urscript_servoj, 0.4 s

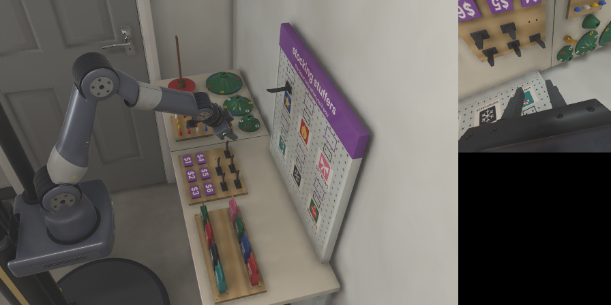R joints -13 35 86 20 26 -5, 618 169 205, 51 28 -82, -12 96 25, 44. Torso joints 527. Base. Camera 335 -869 1177, 18 68 -71, 97 -26 0
servoj([-0.2355, 0.6088, 1.4997, 0.3535, 0.4562, -0.0879])
rq_move(152)
set_torso([0.527])
set_base([0.000, 0.000, 0.0000])

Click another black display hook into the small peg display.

servoj([-0.2727, 0.7370, 1.3925, 0.1889, 0.7205, 0.1203])
